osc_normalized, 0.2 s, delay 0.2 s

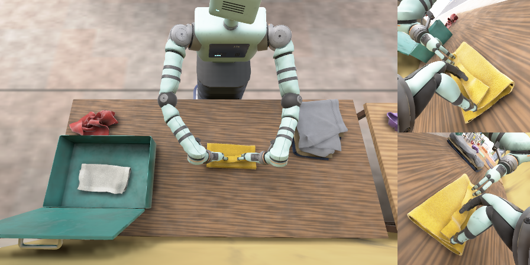R 608 -53 43, -10 0 -100, 3 100 0, 60, tips 5 -1 104, 18 60 105, 4 83 105. L 611 111 43, -9 0 -100, 3 100 0, 60, tips 5 1 104, 18 -60 105, 4 -83 105. Base. Camera 854 -129 1135, -33 -1 -94, -1 100 -1

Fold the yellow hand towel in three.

[0.043, -0.006, 0.067, 0.000, -0.112, 0.001, -0.50, 0.000, 0.000, 0.000, 0.000, 0.000, 0.000, 0.000, 0.000, 0.000, 0.046, 0.002, 0.066, 0.000, -0.111, 0.002, -0.49, 0.000, 0.000, 0.000, 0.000, 0.000, 0.000, 0.000, 0.000, 0.000, 0.000, 0.000, 0.000]
